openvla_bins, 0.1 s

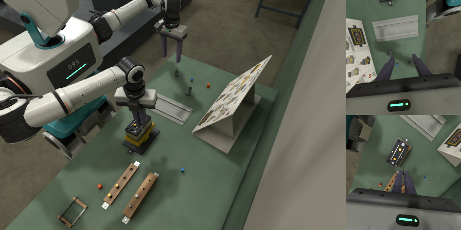R -120 30 817, 0 61 79, 99 10 -7, 9. L -6 -277 1031, -1 60 80, -86 -41 30, 65. Base. Camera 882, 1 -60 -80

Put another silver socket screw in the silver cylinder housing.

125 111 134 128 125 126 1 128 128 128 128 128 128 129 128 128 128
